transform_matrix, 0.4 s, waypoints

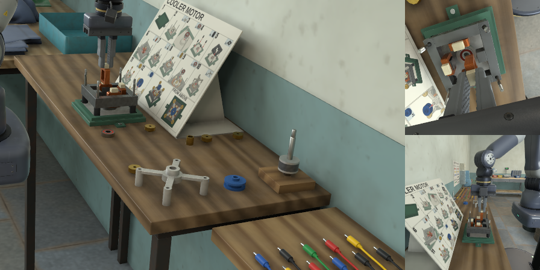R 427 244 959, 0 0 -100, -100 -1 0, 11. Camera -128 -1303 1442, 45 81 -37, 89 -44 10
matrix: 0.014 -1.000 -0.005 0.427 -1.000 -0.014 0.000 0.244 0.000 0.005 -1.000 0.959; gripper: 0.011

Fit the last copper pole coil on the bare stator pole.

matrix: 0.014 -1.000 -0.005 0.427 -1.000 -0.014 0.000 0.244 0.000 0.005 -1.000 0.944; gripper: 0.000
